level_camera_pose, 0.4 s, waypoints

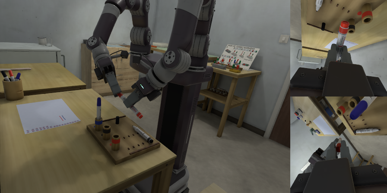R -79 225 628, 49 62 -62, 1 70 71, 13. L -29 248 596, -57 76 30, -52 -6 -85, 15. Base. Camera 1155, 4 35 94, 99 -10 0
R480556407549562438501570571013 L493562399443576530448494415015 B500500500

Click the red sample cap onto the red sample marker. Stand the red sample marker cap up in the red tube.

R480556407550562439501570572000 L492562399442576530448494415000
